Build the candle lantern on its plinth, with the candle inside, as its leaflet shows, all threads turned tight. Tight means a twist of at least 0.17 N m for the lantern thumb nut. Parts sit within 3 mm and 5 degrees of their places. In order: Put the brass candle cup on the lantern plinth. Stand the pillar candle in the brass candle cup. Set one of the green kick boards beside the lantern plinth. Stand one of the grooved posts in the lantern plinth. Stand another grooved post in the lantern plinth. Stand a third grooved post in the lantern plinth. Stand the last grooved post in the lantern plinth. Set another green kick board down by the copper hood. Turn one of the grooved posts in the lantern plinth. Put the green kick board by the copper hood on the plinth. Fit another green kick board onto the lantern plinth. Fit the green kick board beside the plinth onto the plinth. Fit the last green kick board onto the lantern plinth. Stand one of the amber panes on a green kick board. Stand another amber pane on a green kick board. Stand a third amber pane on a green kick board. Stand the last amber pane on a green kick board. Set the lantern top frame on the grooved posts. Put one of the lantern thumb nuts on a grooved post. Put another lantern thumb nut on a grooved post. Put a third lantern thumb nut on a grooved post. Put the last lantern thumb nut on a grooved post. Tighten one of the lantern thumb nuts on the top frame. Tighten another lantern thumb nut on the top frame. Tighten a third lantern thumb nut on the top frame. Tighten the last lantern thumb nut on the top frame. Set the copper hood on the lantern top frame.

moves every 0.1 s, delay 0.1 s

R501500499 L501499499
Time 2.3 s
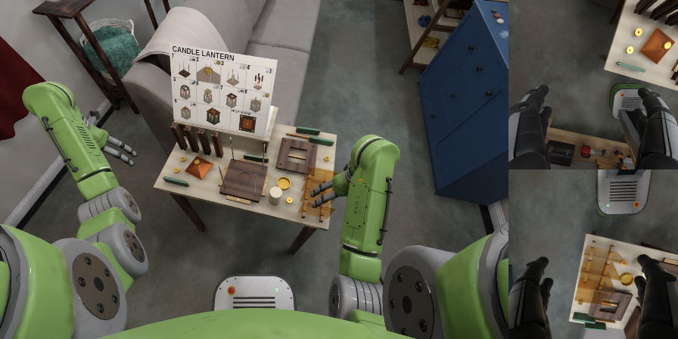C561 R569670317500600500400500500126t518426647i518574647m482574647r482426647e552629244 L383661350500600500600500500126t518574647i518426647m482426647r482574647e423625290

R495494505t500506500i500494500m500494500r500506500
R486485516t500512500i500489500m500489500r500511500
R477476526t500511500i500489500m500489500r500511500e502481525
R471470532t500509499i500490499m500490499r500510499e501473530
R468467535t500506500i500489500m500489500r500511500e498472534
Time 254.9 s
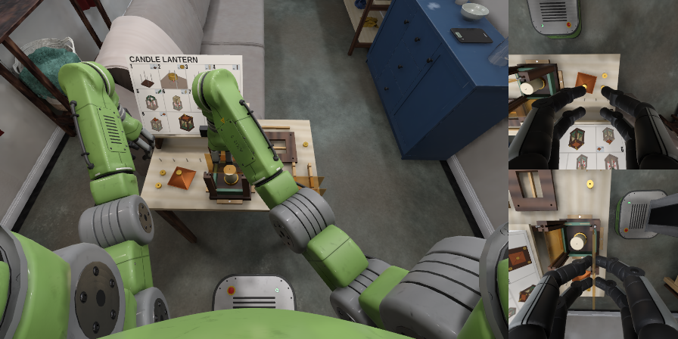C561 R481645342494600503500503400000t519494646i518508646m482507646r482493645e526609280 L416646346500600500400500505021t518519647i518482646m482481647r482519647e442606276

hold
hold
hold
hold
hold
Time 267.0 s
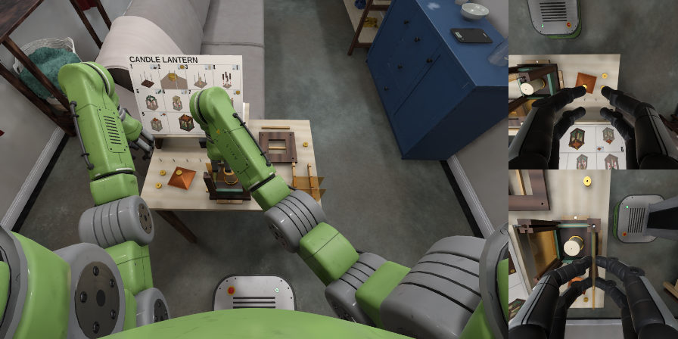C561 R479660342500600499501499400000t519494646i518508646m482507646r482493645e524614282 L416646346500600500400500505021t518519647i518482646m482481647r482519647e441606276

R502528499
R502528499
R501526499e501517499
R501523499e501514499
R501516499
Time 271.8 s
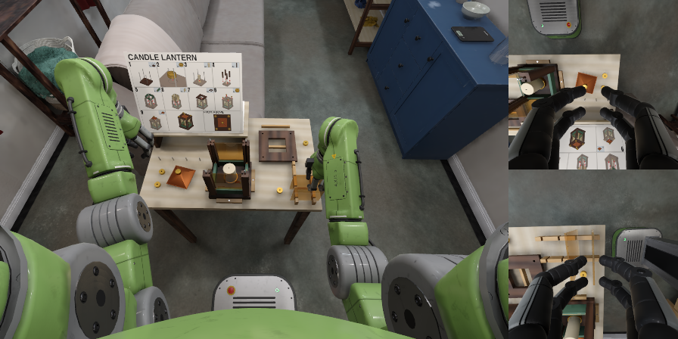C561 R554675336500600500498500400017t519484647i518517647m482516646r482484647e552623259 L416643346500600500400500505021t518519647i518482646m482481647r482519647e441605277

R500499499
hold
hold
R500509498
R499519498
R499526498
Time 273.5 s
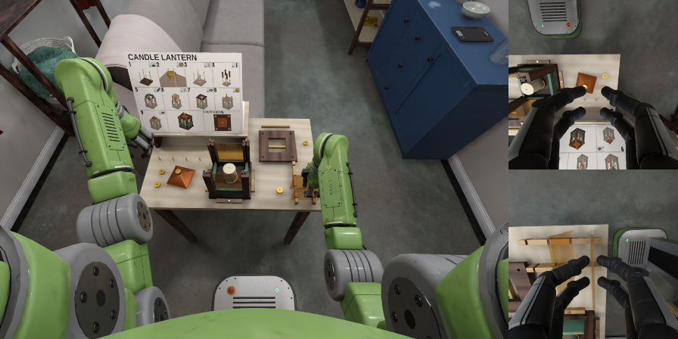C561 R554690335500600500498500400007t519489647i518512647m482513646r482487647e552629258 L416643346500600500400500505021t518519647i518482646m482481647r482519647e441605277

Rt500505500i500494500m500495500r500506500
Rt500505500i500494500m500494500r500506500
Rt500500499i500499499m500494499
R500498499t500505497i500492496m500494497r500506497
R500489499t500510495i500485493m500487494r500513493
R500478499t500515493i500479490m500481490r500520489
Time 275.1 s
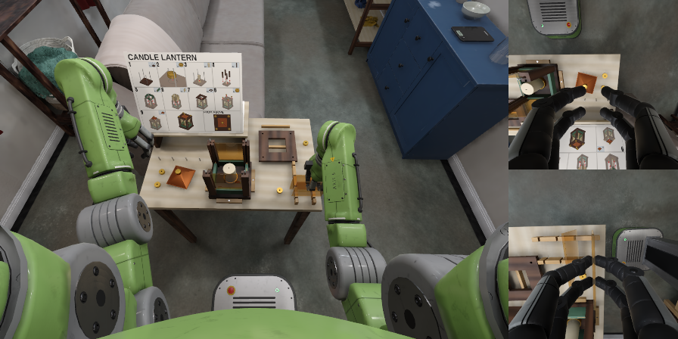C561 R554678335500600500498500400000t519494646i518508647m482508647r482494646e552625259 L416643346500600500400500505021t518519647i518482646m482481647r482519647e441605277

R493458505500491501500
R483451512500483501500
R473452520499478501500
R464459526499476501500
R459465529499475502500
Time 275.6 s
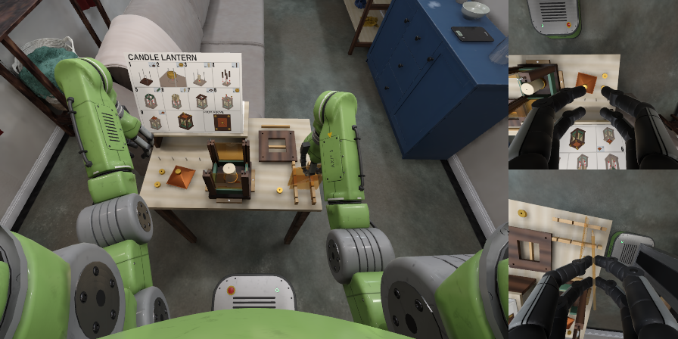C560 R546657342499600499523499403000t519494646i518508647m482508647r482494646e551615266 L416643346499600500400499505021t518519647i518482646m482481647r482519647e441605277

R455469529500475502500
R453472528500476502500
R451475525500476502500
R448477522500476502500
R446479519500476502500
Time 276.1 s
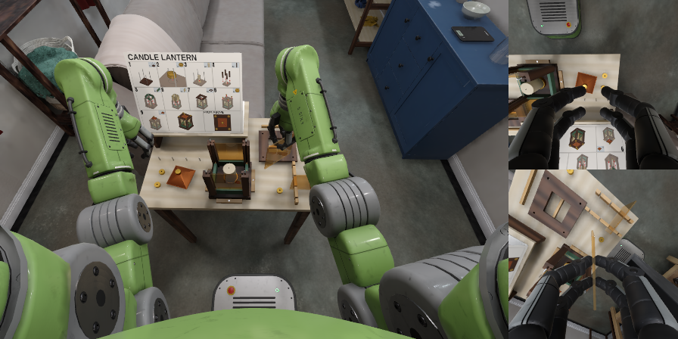C561 R522643356498600496563499422000t519494646i518508647m482508647r482494646e543600284 L416643346499600500400499505021t518519647i518482646m482481647r482519647e441605277

R444481515500476502500
R443483511500476502500
R441485506500476502500
R440487502500475502500
R440490499499475502500
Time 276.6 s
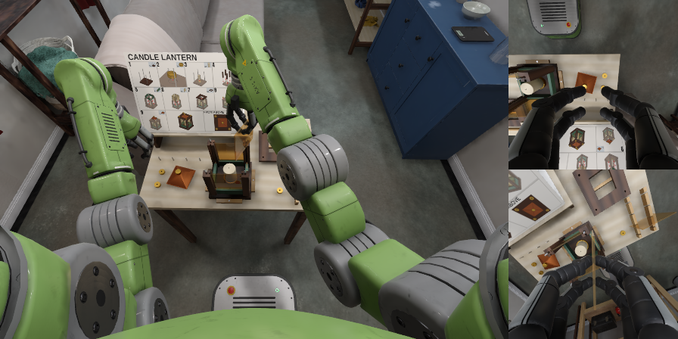C561 R492634363498600493590499456000t519494646i518508647m482508647r482494646e528588297 L416643346499600500400499505021t518519647i518482646m482481647r482519647e441605276

R440493496499476501500
R444499494500478501500
R453506494500480502500
R469515496500486502500
R486525498501493502500
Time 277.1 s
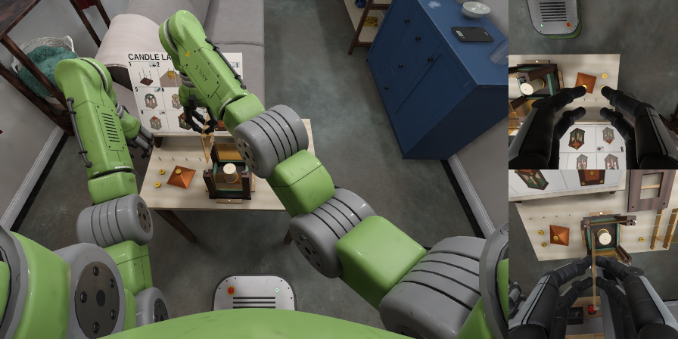C561 R465634361501599490600498495000t519494646i518508647m482508647r482494646e510578304 L416643346500600500400500505021t518519647i518482646m482481647r482519647e442605276

R498525498
R503514499
R502503499
hold
Re498506503
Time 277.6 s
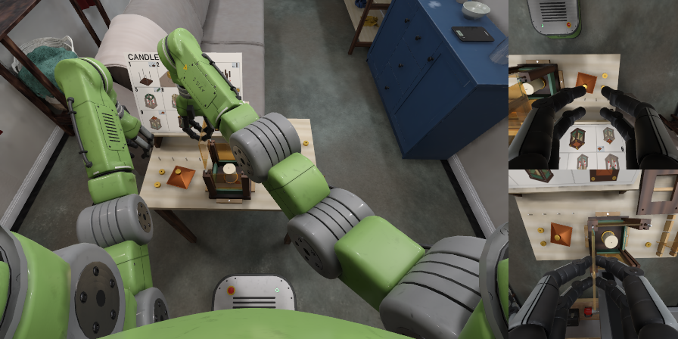C561 R462642361500600491600500498000t519494646i518508647m482508647r482494646e508583304 L416643346500600500400500505021t518519647i518482646m482481647r482519647e441605276

Re499506503 Le499499502
hold
hold
R503498499500500500500
hold
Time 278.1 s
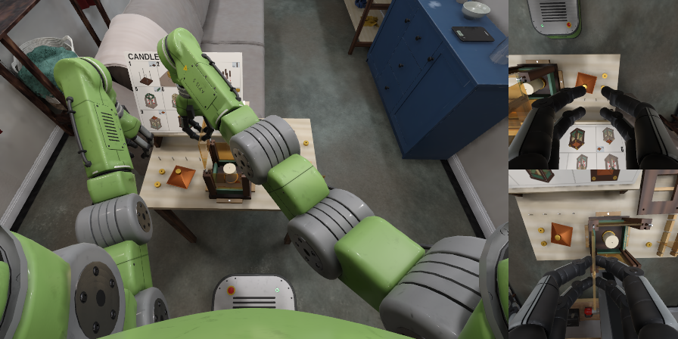C561 R462641361500600491600500498000t519494646i518508647m482508647r482494646e508584304 L416643346500600500400500505021t518519647i518482646m482481647r482519647e442604276

R502499498
hold
hold
R501499498500500499500
R501500498501499498500
R501503498
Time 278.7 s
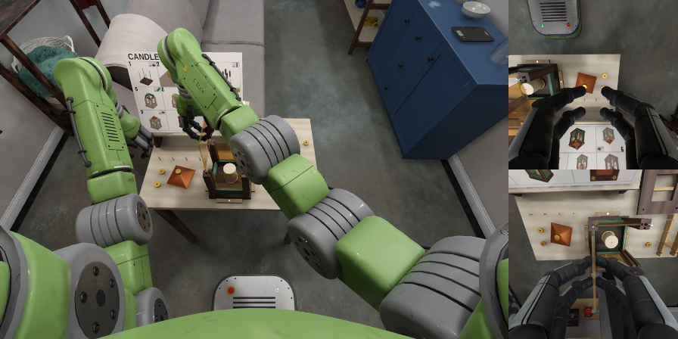C561 R462642361501600491600499498000t519494646i518508647m482508647r482494646e508584304 L416643346500600500400500505021t518519647i518482646m482481647r482519647e441604276

R502507498
R502507500
R502506502
R502504501500500500500
R502505499
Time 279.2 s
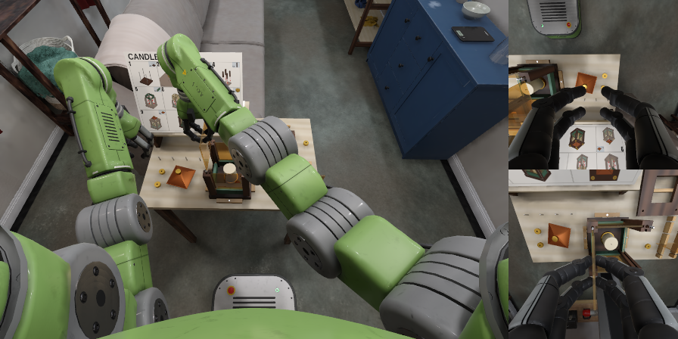C561 R462645362502600491600498499000t519494646i518508647m482508646r482494646e507585304 L416643346500600500400500505021t518519647i518482646m482481647r482519647e441604276

R501504495503500500500
R501503491506500500500
R501501489507500500500
R502500491506500500500
R502499494
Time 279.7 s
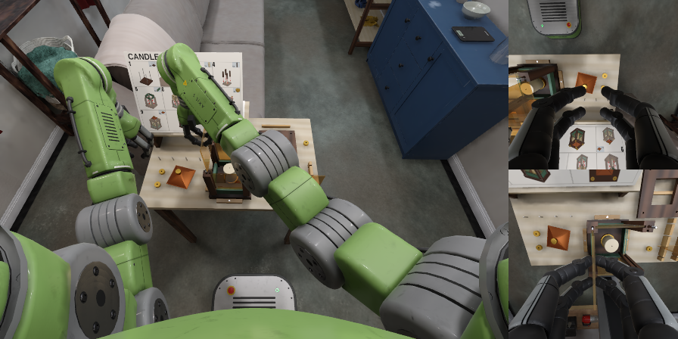C561 R462647360502600497600498499000t519494646i518508647m482508646r482494646e508591300 L416643346500600500400500505021t518519647i518482646m482481647r482519647e442604276

hold
hold
hold
hold
hold
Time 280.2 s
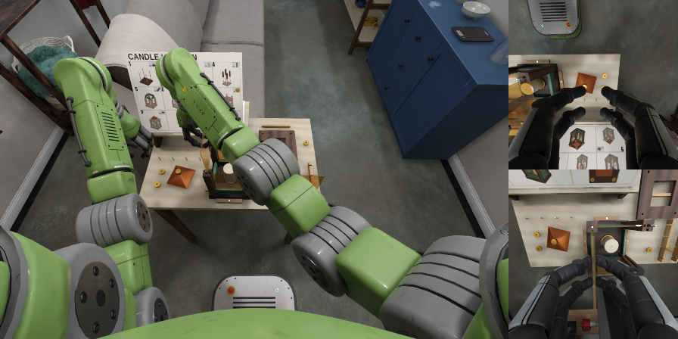C561 R462647359503600500600497499000t519494646i518508647m482508646r482494646e509593298 L416643346500600500400500505021t518519647i518482646m482481647r482519647e441604276

R502498497
hold
R502498498
hold
hold
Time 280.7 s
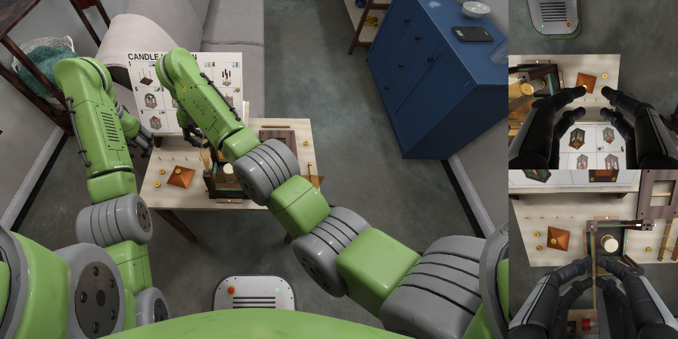C561 R462647358502600500600498499000t519494646i518508647m482508646r482494646e509593298 L416643346500600500400500505021t518519647i518482646m482481647r482519647e441604277

hold
R502509498
R502520498
R501528498
R501528499
R501528499
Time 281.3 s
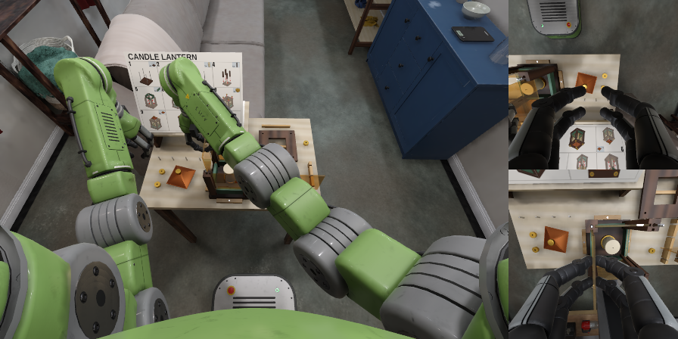C561 R463654358503600500600497499000t519494646i518508647m482508646r482494646e509597298 L416643346500600500400500505021t518519647i518482646m482481647r482519647e441604277

R501528499
R501528498
R501527498
R501525498
R501520499
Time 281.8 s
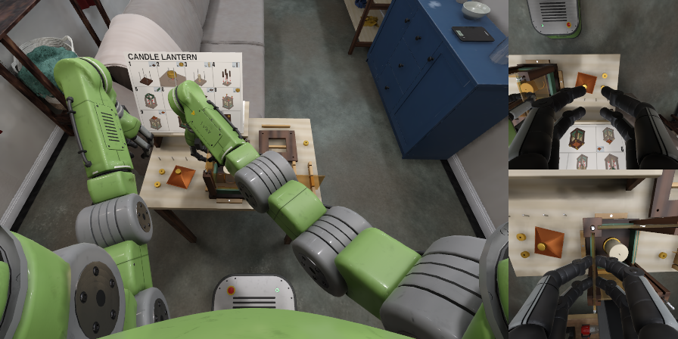C561 R462670358503600499600497499000t519494646i518508647m482508646r482494646e509603298 L416643346500600500400500505021t518519647i518482646m482481647r482519647e441604276

R501511499
R502503499
hold
hold
R501499499
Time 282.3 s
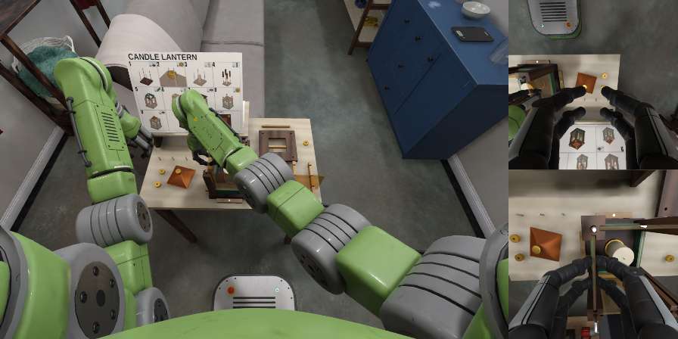C561 R462675359503600500600497499000t519494646i518508647m482508646r482494646e509605298 L416643346500600500400500505021t518519647i518482646m482481647r482519647e441604277

hold
hold
hold
hold
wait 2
R501498499
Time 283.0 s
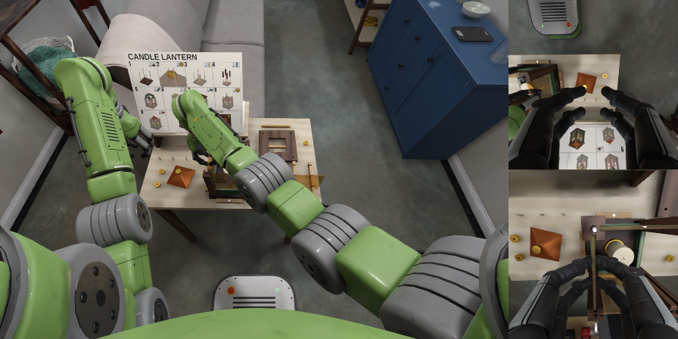C561 R462675359503600500600497499000t519494646i518508647m482508646r482494646e509605298 L416643346500600500400500505021t518519647i518482646m482481647r482519647e441604277

Rt500512494i500480490r500518490
R501499499t500506498i500490496m500491496r500509496
Rt500499500i500500501m500500501r500500501
Ri500501500m500501500r500499500
Rt500499500i500501500m500501500r500499500
Rt500498499i500502499m500502499r500498499
Rt500497499i500503499m500503499r500497499
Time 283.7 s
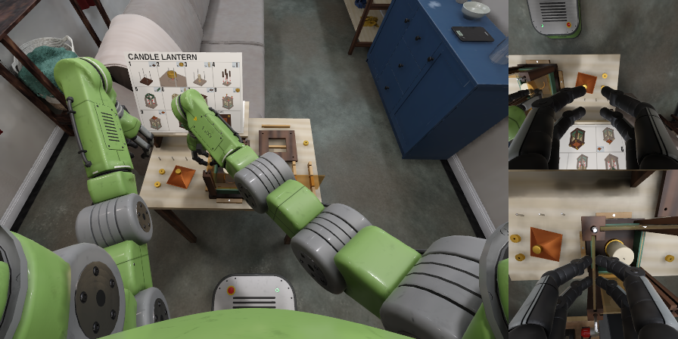C561 R462675359503600500600497499002t519492647i518510648m482510647r482491647e508604298 L416643346500600500400500505021t518519647i518482646m482481647r482519647e441604277

Rt500492499i500508499m500508499r500492499
Rt500493500i500506500m500506500r500493500
Ri500504500
hold
hold
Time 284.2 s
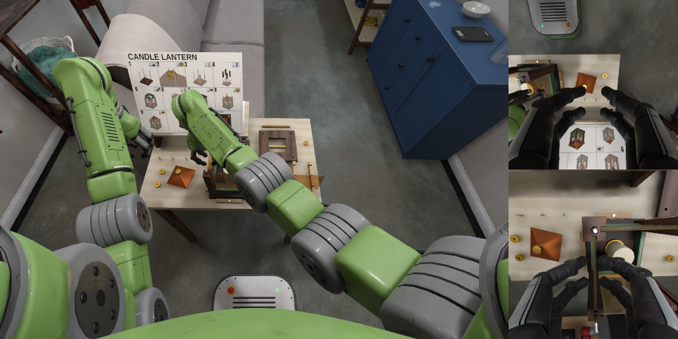C561 R462675359503600500600497499017t519484646i518517647m482517646r482484646e508604298 L416643346500600500400500505021t518519647i518482646m482481647r482519647e441604277

hold
R502491498
R503479498500501500500
R511472497500506501500
R525474496500513501500
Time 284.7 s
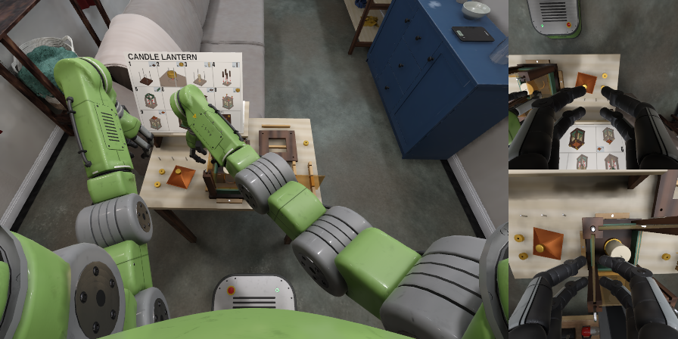C561 R463670359502600500600498497017t519483646i518517647m482517646r482484646e509604297 L416643346500600500400500505021t518519647i518482646m482481647r482519647e442604276

R540481494500520500500
R551487493500525500500
R557492492499526500500
R559495492499527499500
R559497492499527499500
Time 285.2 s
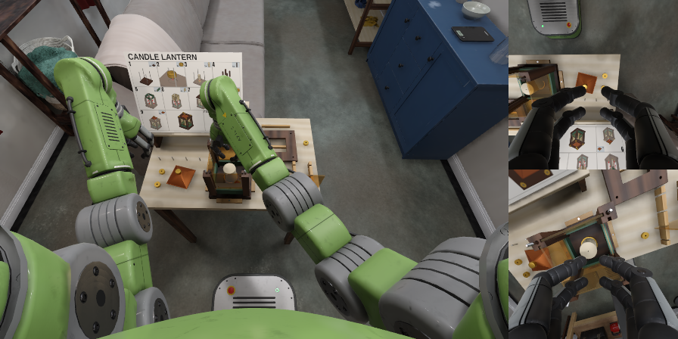C561 R485662356500600500592500460017t519483646i518517647m482517646r482484646e522611291 L416643346500600500400500505021t518519647i518482646m482481647r482519647e441604277

R559499492499527499500
R559501492499527499500
R559503493499527499500
R559504493499527499500
R559505492499527500500
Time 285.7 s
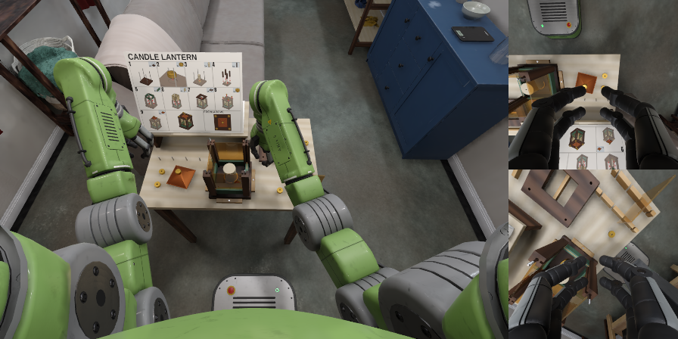C561 R515662352500600500563500422017t519483646i518517647m482517646r482484646e538618282 L416643346500600500400500505021t518519647i518482646m482481647r482519647e441604277

R559507492500527500500
R559509493500527499500
R557513492499527499500
R555516492499527499500
R544520494500523499500
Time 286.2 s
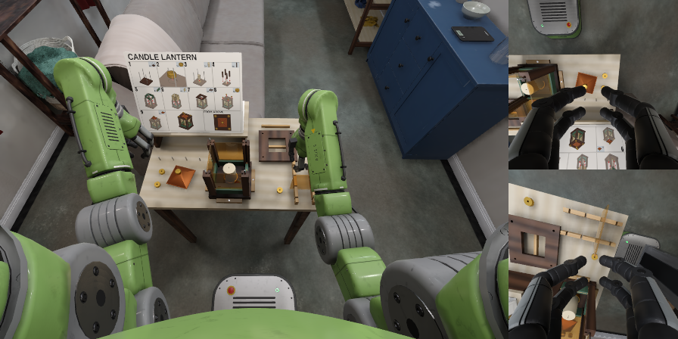C561 R544666349499600500519500402017t519483646i518517647m482517646r482484646e549623275 L416643346500600500400500505021t518519647i518482646m482481647r482519647e441604277

R529523496500517499500
R515519497500510499500
R505509498
hold
hold
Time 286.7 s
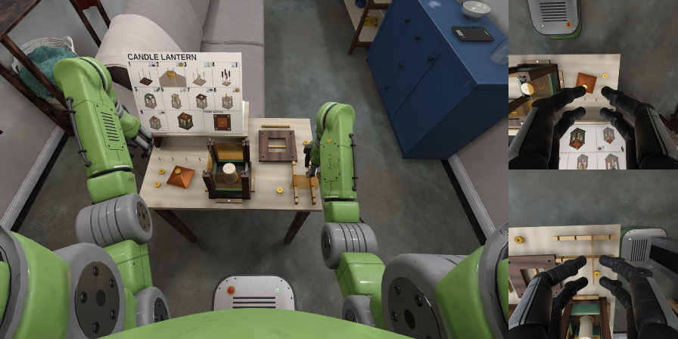C561 R555675348500600500498500400017t519483646i518517647m482517646r482484646e553629272 L416643346500600500400500505021t518519647i518482646m482481647r482519647e441604277

hold
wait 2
R500500500
hold
R500500500
hold
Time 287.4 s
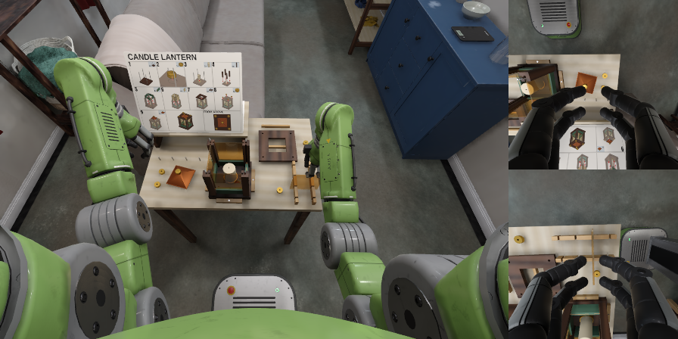C561 R554675348500600500498500400017t519483646i518517647m482517646r482484646e553629272 L416643346500600500400500505021t518519647i518482646m482481647r482519647e441604277

hold
R500509499
R500518499
R500525499
R500526499
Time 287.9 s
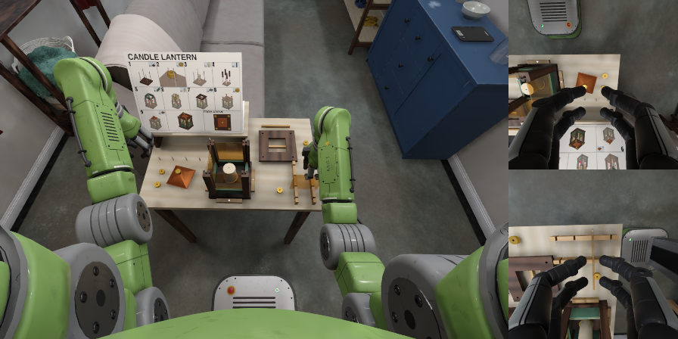C561 R554680348500600499498499400017t519483646i518517647m482517646r482484646e553630272 L416643346500600500400500505021t518519647i518482646m482481647r482519647e441604277

R500524499
R500519499
R500510499
hold
hold
